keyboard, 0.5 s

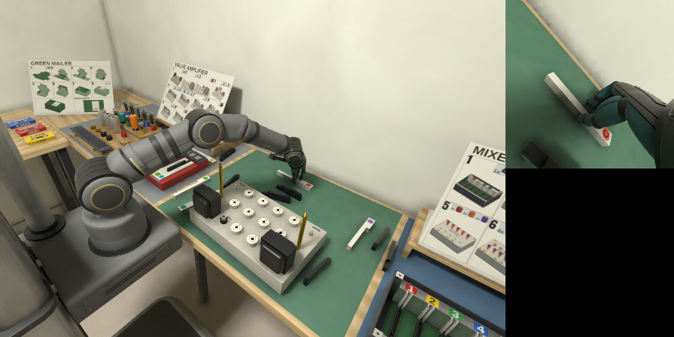R 199 590 814, 0 100 0, 59 0 80, 7, tips 13 30 105, 19 51 107, 2 49 106. Base. Camera 610, 3 56 83, 100 -5 0

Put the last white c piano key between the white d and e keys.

> a12 r65 w1 x7
